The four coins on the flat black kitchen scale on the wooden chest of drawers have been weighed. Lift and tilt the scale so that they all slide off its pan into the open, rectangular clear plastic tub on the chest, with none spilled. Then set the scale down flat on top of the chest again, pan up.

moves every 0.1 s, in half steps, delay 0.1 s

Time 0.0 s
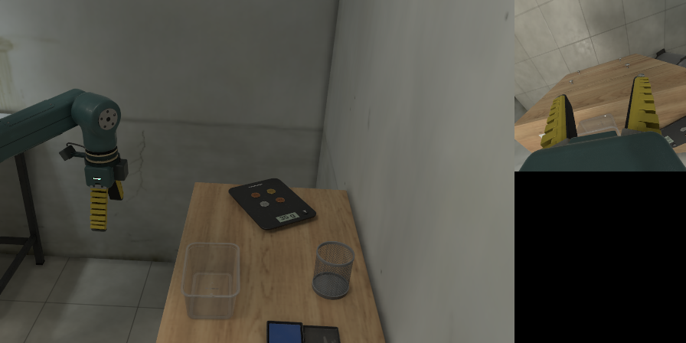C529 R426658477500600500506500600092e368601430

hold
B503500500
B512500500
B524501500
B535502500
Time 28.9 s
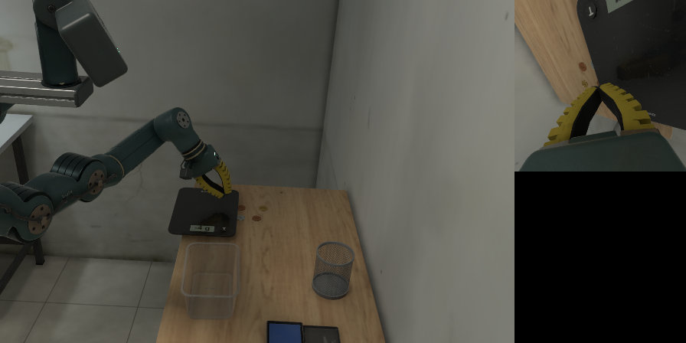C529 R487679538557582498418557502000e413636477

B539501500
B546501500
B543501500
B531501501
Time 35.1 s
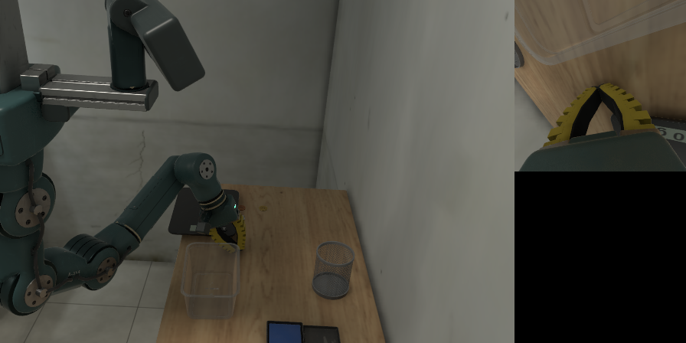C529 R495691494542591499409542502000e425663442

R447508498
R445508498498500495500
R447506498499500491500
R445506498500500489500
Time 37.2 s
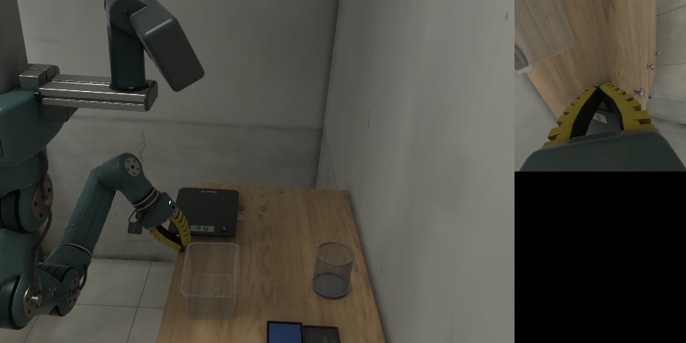C529 R464688494557582499418557502000e410669429

R480482518
R489490511
hold
R500500500
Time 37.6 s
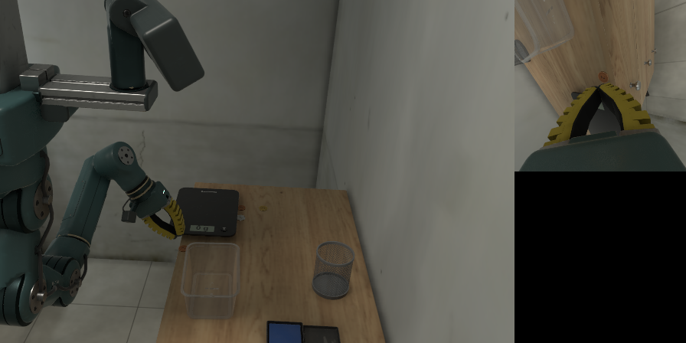C529 R460684497557582499418557502000e410667433

hold
R503502499
R513508494
R523516490
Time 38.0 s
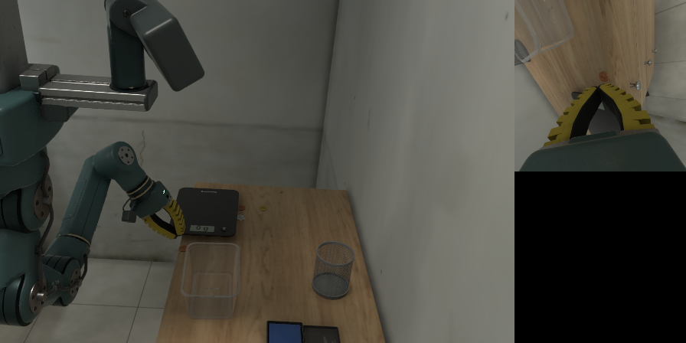C529 R461684497557582499418557502000e410667433

R531522486
R531524486
R518520492
R505514498
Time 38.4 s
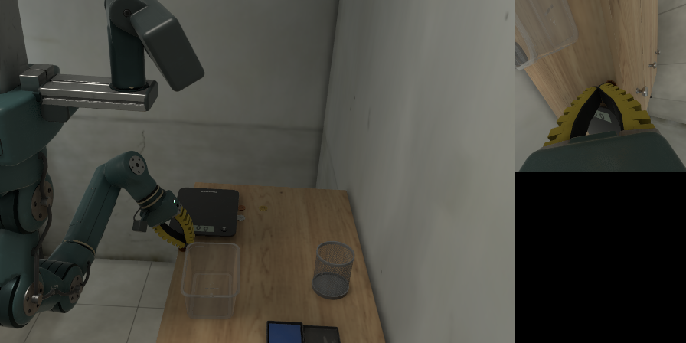C529 R467690494557582499418557502000e411669430

R500508500
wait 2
R500502500
R500504500
R500506500
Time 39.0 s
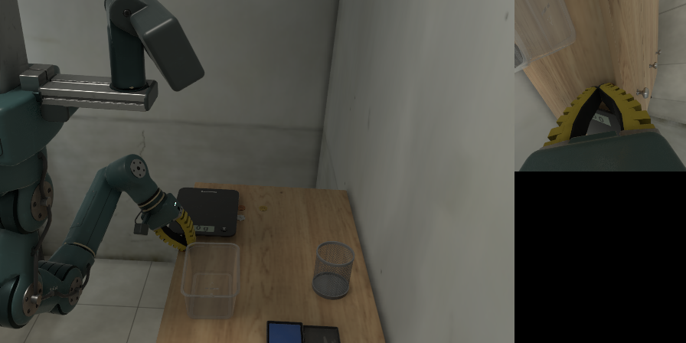C529 R467690494557582499418557502000e411669430

hold
R498506499
R496506500
R492506499
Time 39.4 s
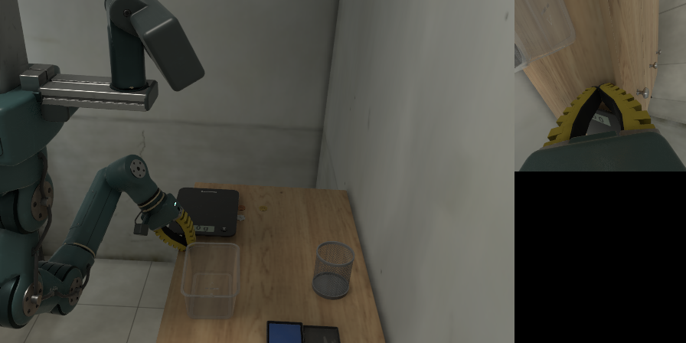C529 R467690494557582499418557502000e411669430

R489506500
R487506499
hold
R492506499
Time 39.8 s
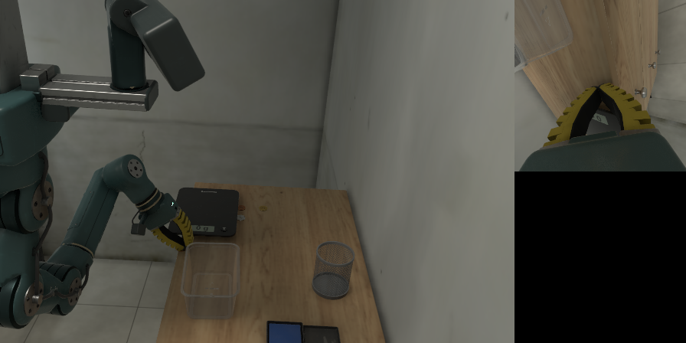C529 R465690495557582499418557502000e411669430

hold
R496506499
hold
hold
R498498499
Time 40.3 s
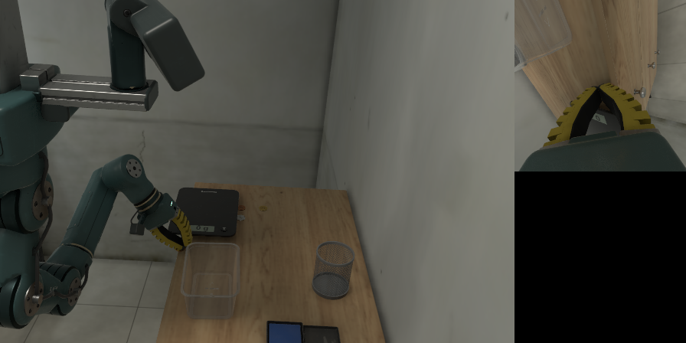C529 R465690495557582499418557502000e410669429

R496490499499500497510
R490486498498500488506
R483488500500500478508
R476496501500500472500
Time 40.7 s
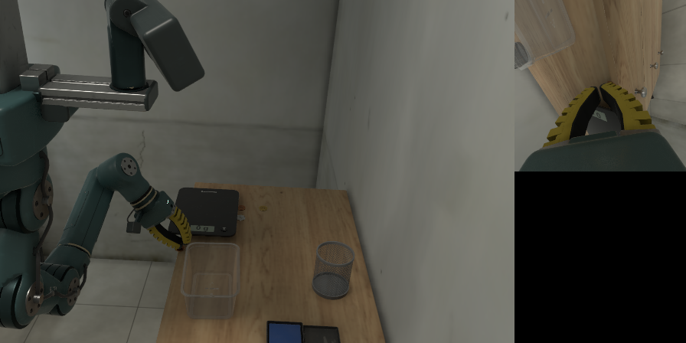C529 R463688494564577498423564502007e409670428

R474500500500500468500
R474502501499500465500
R474502501499500465500
R480504501499500465500
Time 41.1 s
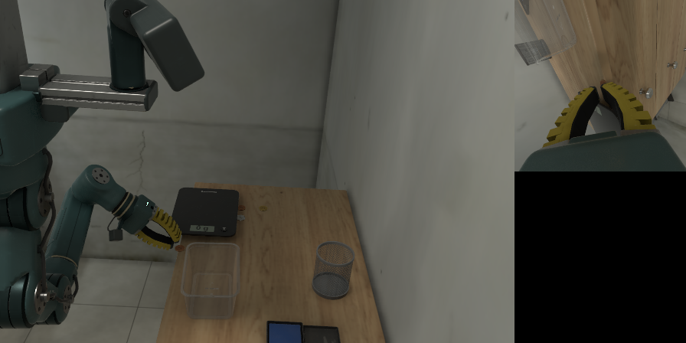C529 R458688494579561498439579501007e408672425

R488508502499500465505
R494510500499500465500
R496512499501500466500
R498512499501500466496
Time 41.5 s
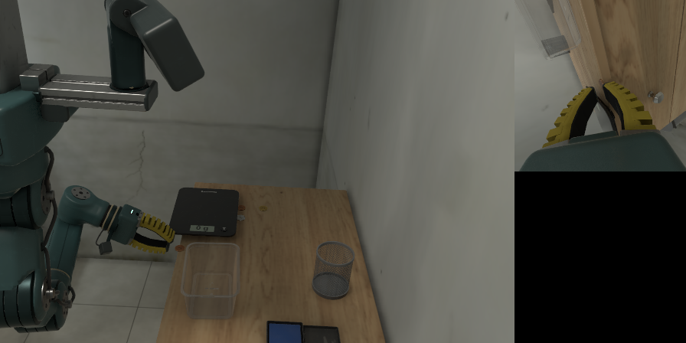C529 R455690495592538498462592501014e407674423

R499512502499500465500
R497512501499500465500
R497510501500498468500
R498508499498498471500
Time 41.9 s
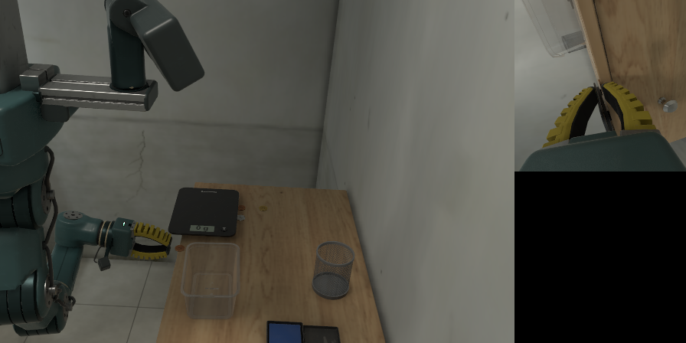C529 R455692495599513497487599501011e406677424

R498508499500500478500
R500504500500500489500
R500502500
hold
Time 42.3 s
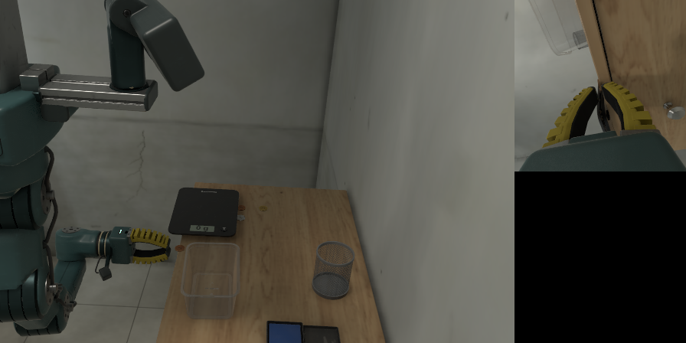C529 R454694495600500498500600500011e406678425

R500500500500500500500
R502500501
R511498500
R518496498
R522498498
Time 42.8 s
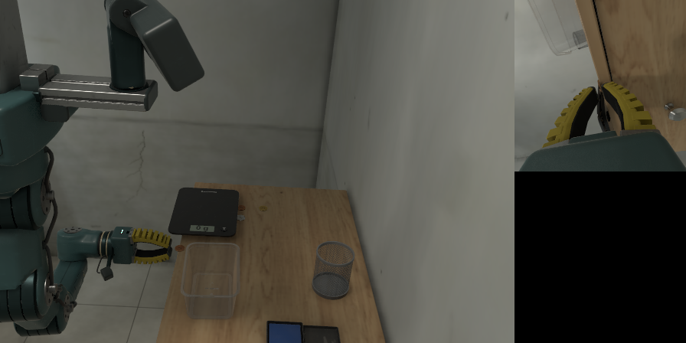C529 R456693495600500498500600500011e407678425

R520500497500500500503
R515500500
R509500499500500500494
hold
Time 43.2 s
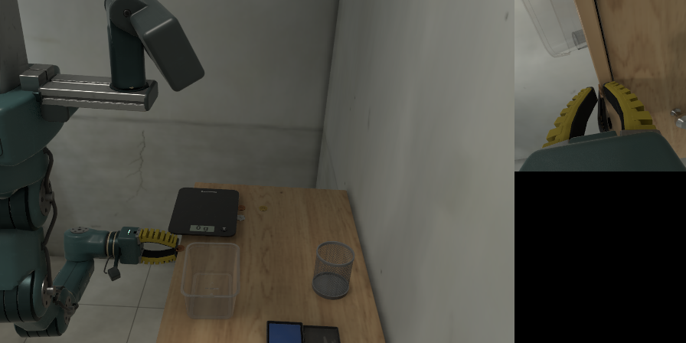C529 R459693494600500498500600500013e407678424

hold
R502498501500500500497
hold
R502500501
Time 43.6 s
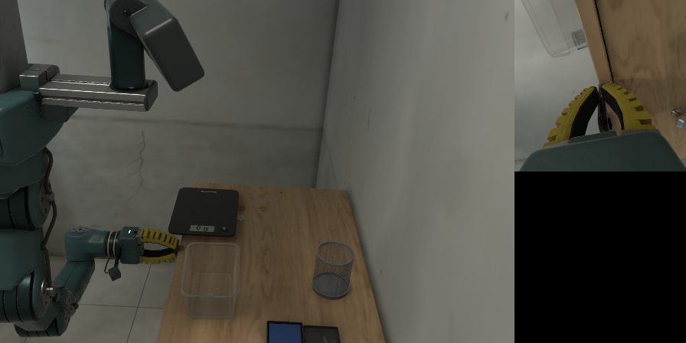C529 R460693494600500498500600500006e407678424

hold
hold
R502500501500500500494
hold
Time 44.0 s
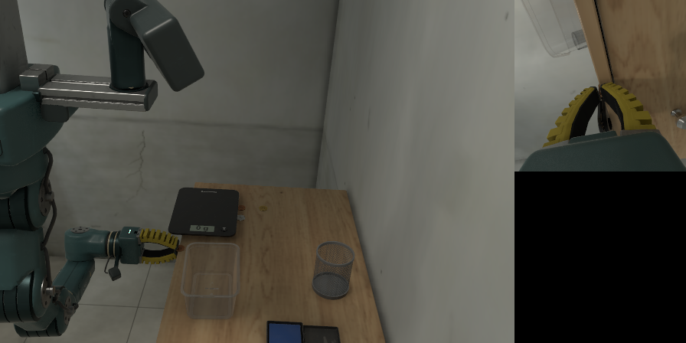C529 R460693494600500498500600500004e407678424

hold
hold
hold
R500494500
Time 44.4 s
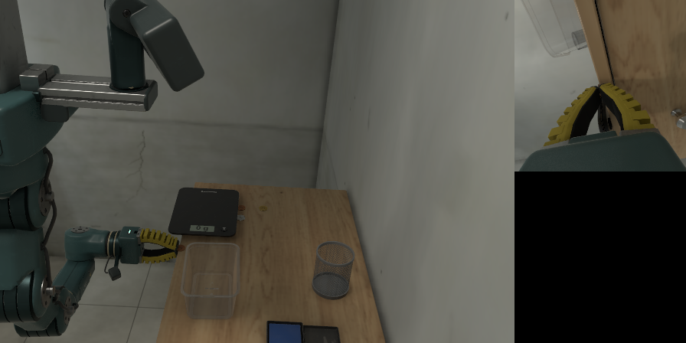C529 R460693494600500498500600500000e407678424

R498486499
R498474499
R496464500
R497460501
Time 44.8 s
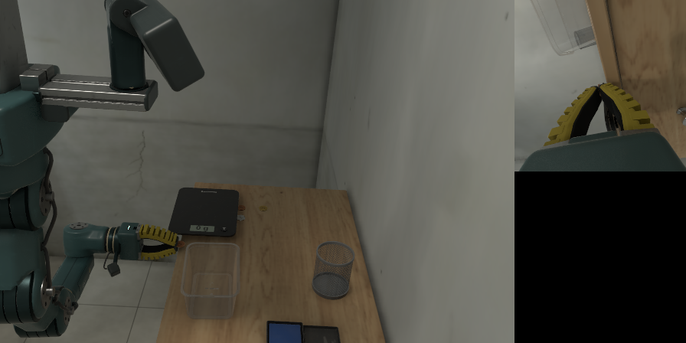C529 R459689494600501498499600500000e407678424

R500466500
R501480498
hold
R500500500
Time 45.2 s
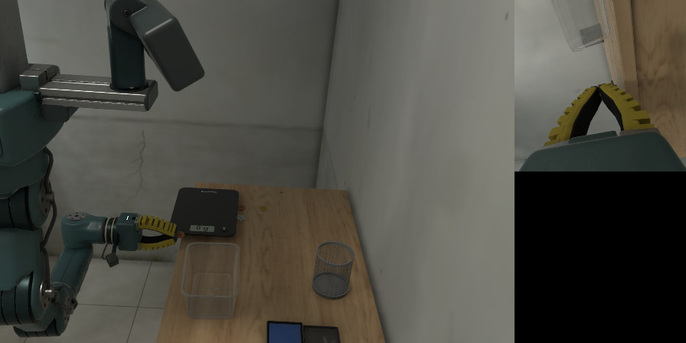C529 R459683494600500498500600500000e407677423

hold
R501498503
R502494505500500506500
R506488513500500517500
R512482524500500528500
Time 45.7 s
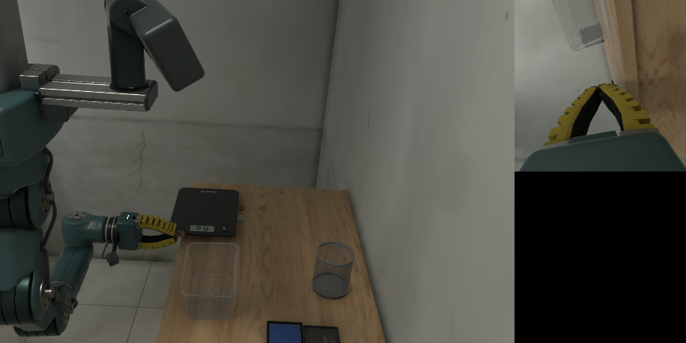C529 R460683495600504498496600500000e407676424

R516480536501500535500
R521488549502500537500
R526496560502500537500
R531500564501500537500
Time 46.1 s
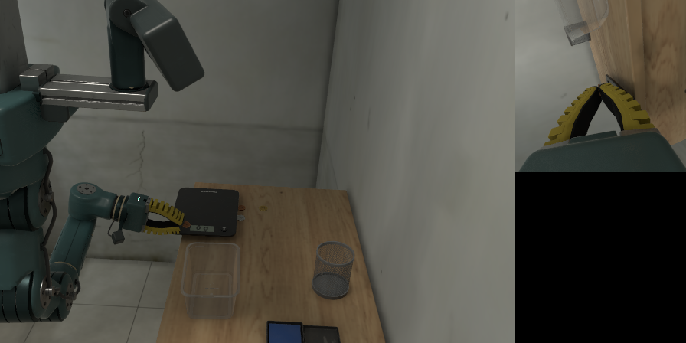C529 R463680502597526498474597501000e407673431

R530500566501498537500
R530502566502498539500
R530502566502498539500
R530502566502500537500
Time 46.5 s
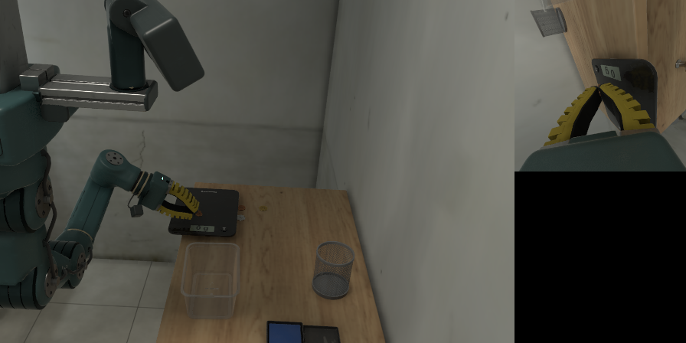C529 R470680518584554498446584501000e411664451

R530502566502500537500
R529504563501498537500
R527506558501498535500
R518512542502500527500
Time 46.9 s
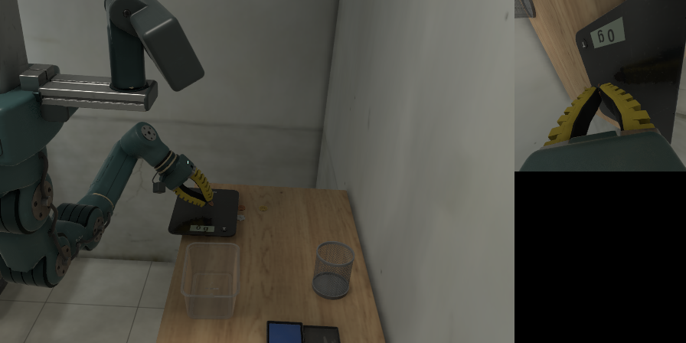C529 R477681532566575498425566501000e417651466

R511516526502500518506
R503518510
R502514501501498503510
R499508497500500500503
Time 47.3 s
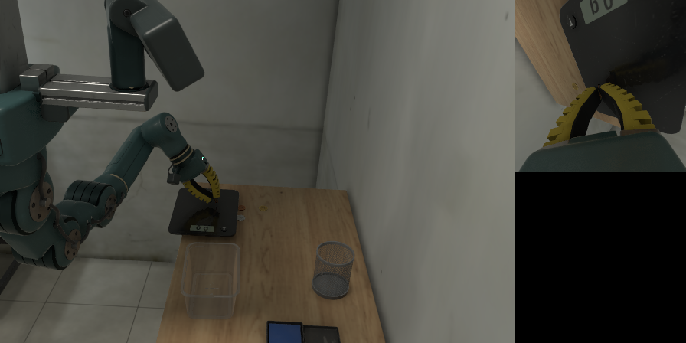C529 R479684537557582499418557502008e420648470

R500502500
R499498504500500500496
R496498500
R490496498
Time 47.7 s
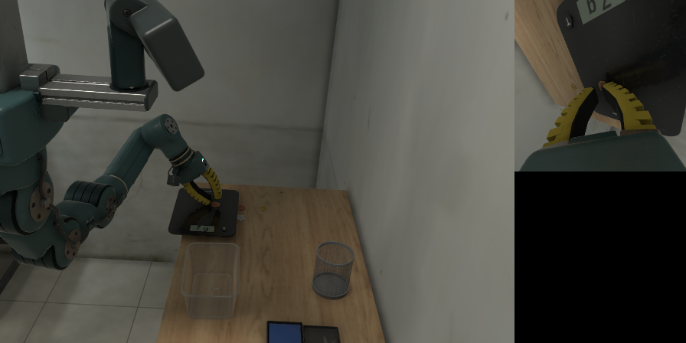C529 R479684537557582498418557502012e420648470

R483492500
R478488500
R478486500
R492478503500494500500
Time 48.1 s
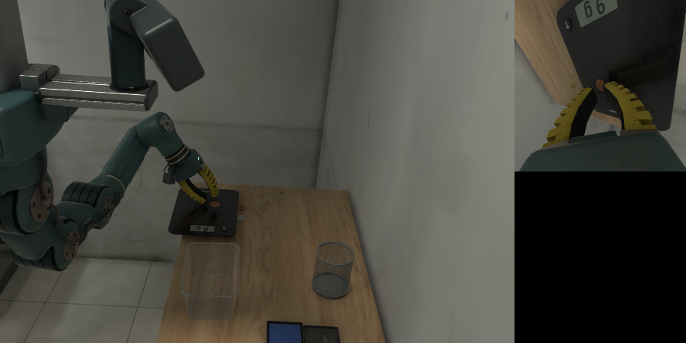C529 R476682537557582499418557502014e418648469

R515474506500488500495
R549484513500478500500
R575498517500468500495
R588504517500464500500
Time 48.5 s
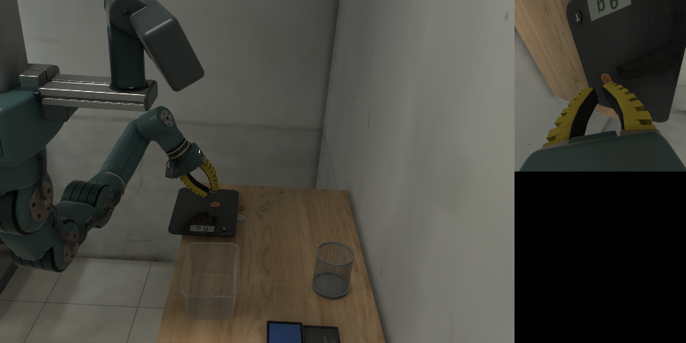C529 R479678539557582504418557494010e420647469

R589506520500462500494
R588508522501462498500
R587510519503462499500
R580522516502466501500
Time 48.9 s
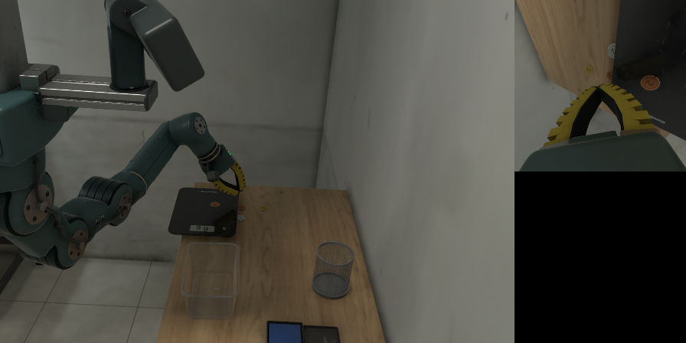C529 R500680543553582521424557469000e432644469

R568532514501472498500
R548538510501480498500
R532538506502486501500
R516530504502492501500
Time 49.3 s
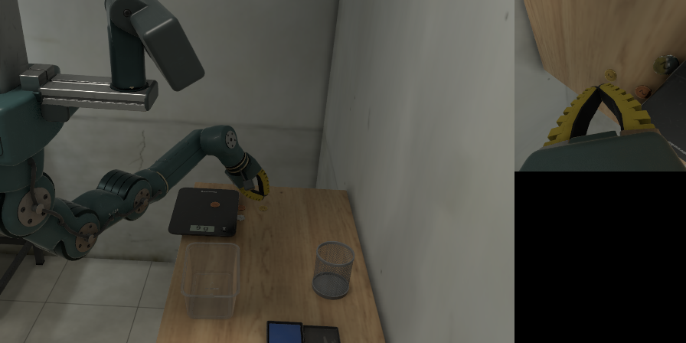C529 R512686546549582529430557457000e438642470

R506518502
hold
hold
hold
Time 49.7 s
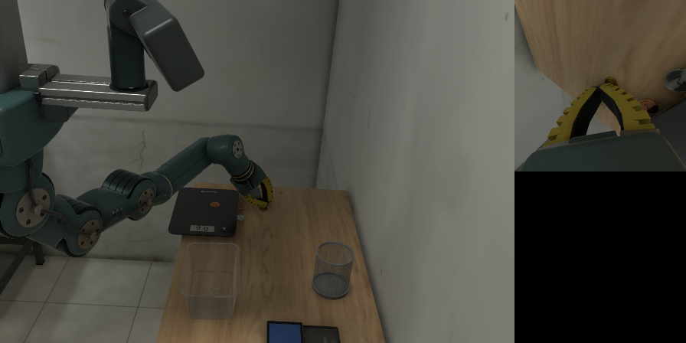C529 R514690546548582532432557455000e439642471

hold
hold
R500504500
R500508500
R499510497
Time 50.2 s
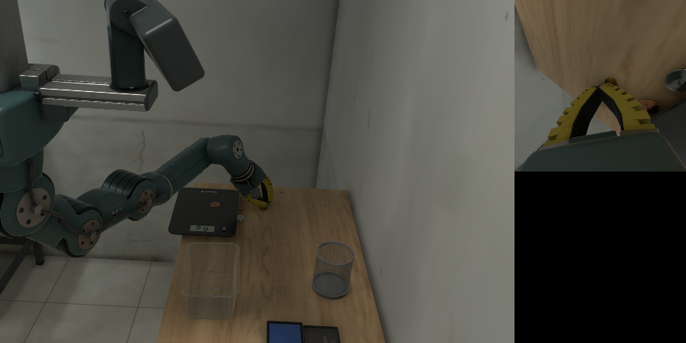C529 R514690546548582532432557455000e439642471

R499512491500504500500
R496514477497510501500
R495514459496516505500
R493514446495522507500
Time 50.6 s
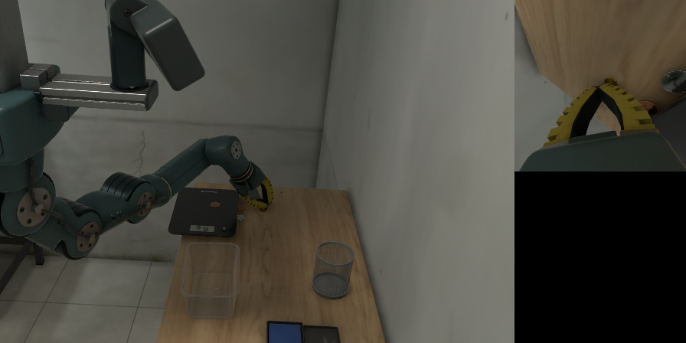C529 R514690543549582529428557459000e438644469

R492516439496526505500
R493516437496526505500
R491516434495526507500
R494518433496528509500
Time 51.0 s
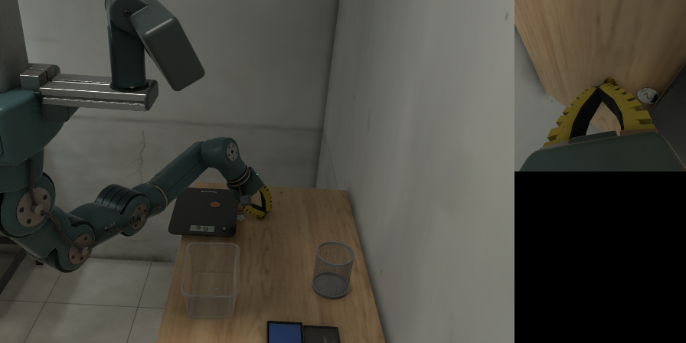C529 R513690531550584518420554473000e436649464

R493518435496528511500
R492516432496526511500
R492514432496526511500
R490514432494524510500
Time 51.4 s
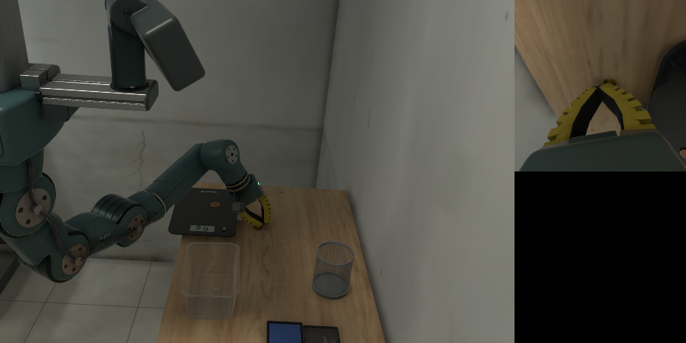C529 R512691520548587509414548487000e436651460

R490514432496520509500
R489512429497516507500
R485514430497514507500
R477512437497512507500
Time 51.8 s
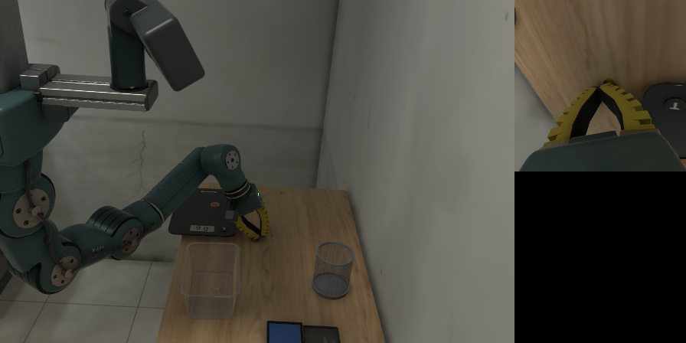C529 R510691505543590502410543499000e434655453

R467512442496508505500
R454510452497504503500
R443510465
R435510479498500499500
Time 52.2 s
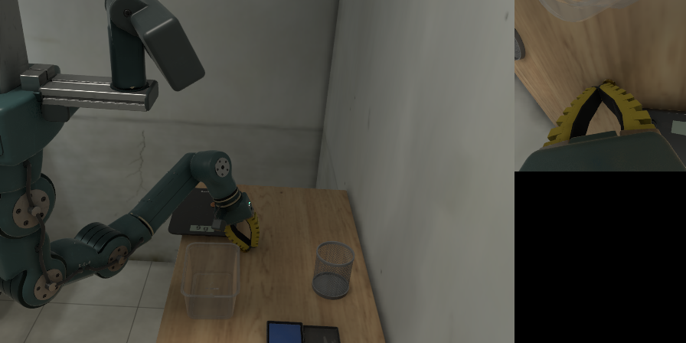C529 R503691497541591500409541502000e430659447

R432510488
R429510496497502497500
R427508499498502495500
R427508499499500491500
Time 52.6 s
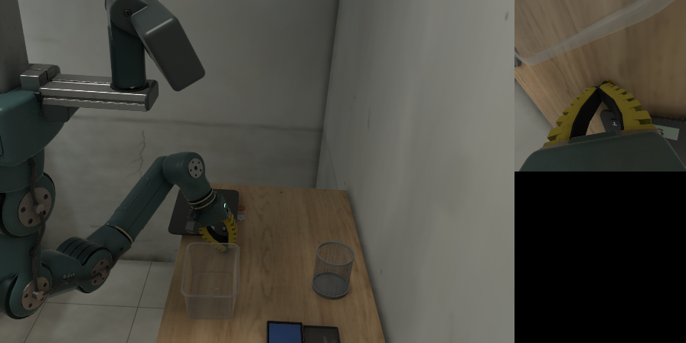C529 R487691495545589499411545503000e420664439

R429508500499500487500
R431508501497500486500
R433508501497500486500
R441508498498500488500
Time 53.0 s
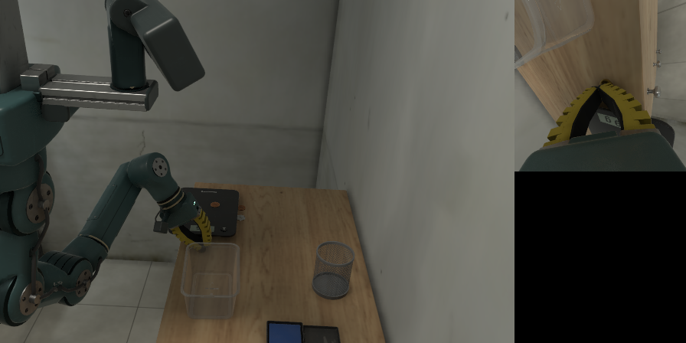C529 R475690496554584499416554502000e414666434

R451508498
R464508499500500500500
R477508499500500500500
hold
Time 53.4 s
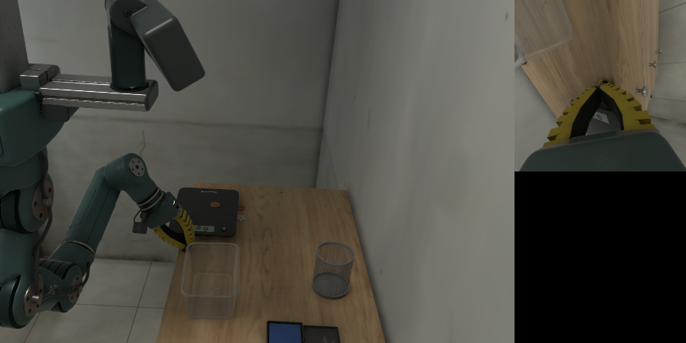C529 R466690496558582499418558502000e411668430

R494508498
hold
hold
R498508499499500504500
R496508499498500506500
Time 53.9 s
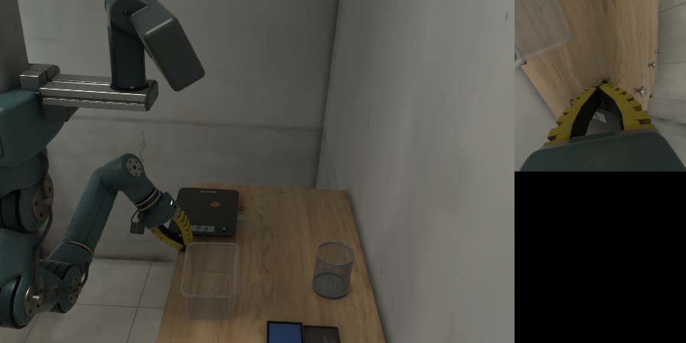C529 R465690496558582499418558502000e410668430

R496508499500500511500
R494510498500500515500
R494508498500500517500
R493508497499500519500
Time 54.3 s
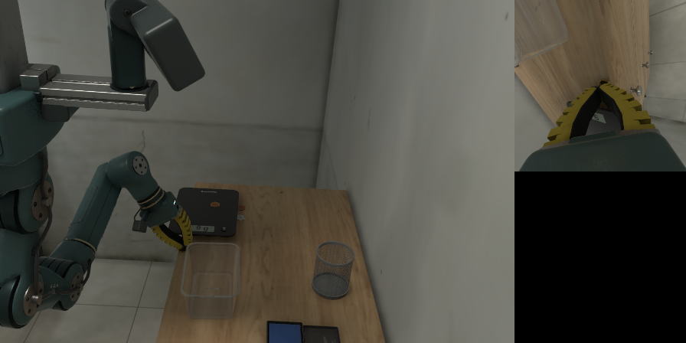C529 R464691496549587499413549502000e411667432

R494508498500500517500
R496508499499500513500
R496508499499500508500
hold
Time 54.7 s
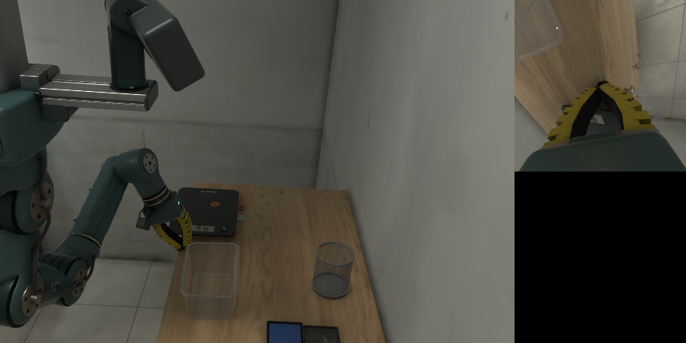C529 R464691496541591499409541503000e412666433

hold
hold
R499498497500500494500
R499490497499500487500
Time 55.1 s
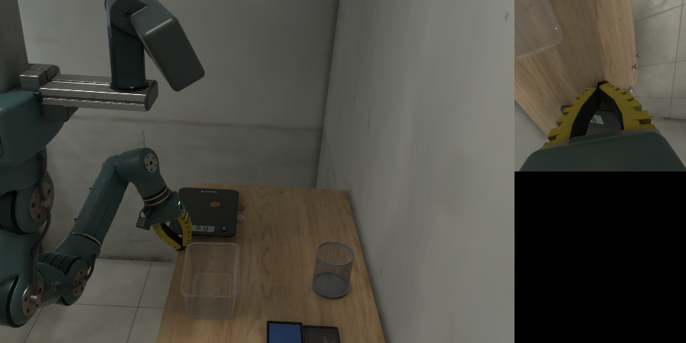C529 R464691496542591499409542503000e412666433

R496486499499500480500
R492488499500500474510
R484494496500500468507
R481498495499500465507
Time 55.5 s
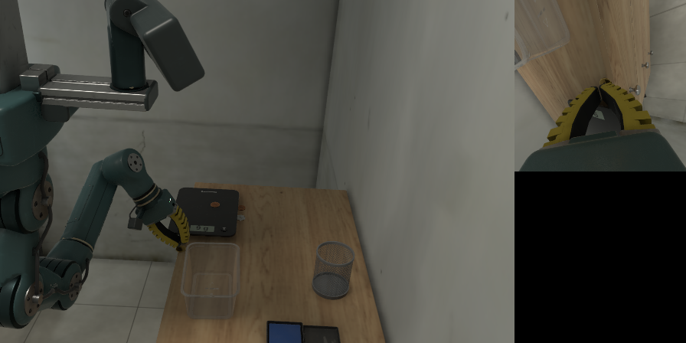C529 R462689495556583499417556502007e411667431

R480498496499500465500
R480500496499500465500
R480500496499500465500
R483500495498500467500
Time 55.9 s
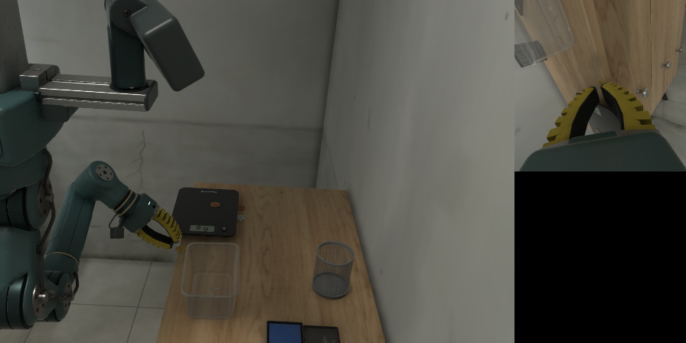C529 R457688494578563498437578502008e407671425

R488504497498500467500
R494508498501500466504
R496510499501498466500
R498512499499500465500
